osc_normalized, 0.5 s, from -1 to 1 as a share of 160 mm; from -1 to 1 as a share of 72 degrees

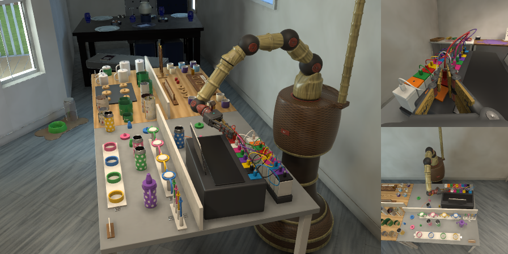R 659 11 203, 2 98 -20, 100 -2 0, 11. Base. Camera 1840 1162 1102, -55 -69 -47, -78 63 -1

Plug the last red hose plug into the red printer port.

[-0.007, 0.010, -0.066, -0.017, 0.000, -0.005, 0.99, 0.000, 0.000, 0.000]
